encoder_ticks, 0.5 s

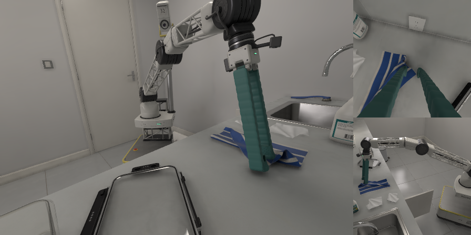R joints -27 60 29 7 78 -26, 1144 608 828, 15 20 -97, 80 -60 0, 50. Torso joints 240. Camera 1571 406 1086, -95 -9 -30, -8 100 -5
1739,2732,2379,2123,2932,1749,50,240

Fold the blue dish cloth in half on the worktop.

1738,2725,2398,2120,2916,1748,42,240
